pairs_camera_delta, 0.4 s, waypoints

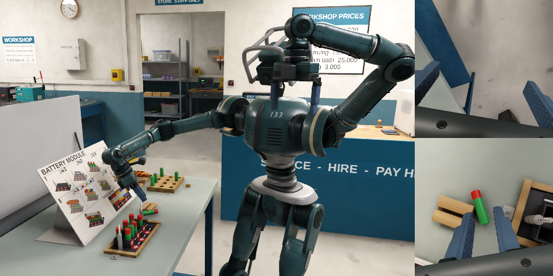R -258 236 1246, 49 81 33, 28 22 -94, 26. L 234 -83 849, -1 97 23, 68 18 -71, 110. Base. Camera 610, 1 -97 -23

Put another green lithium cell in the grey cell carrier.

R: position x=-5 y=+63 z=+22 rotation rx=+1.4 ry=-5.7 rz=-4.5 | L: position x=+0 y=+0 z=+0 | base forward=+0 left=+0 turn_left=+0.0
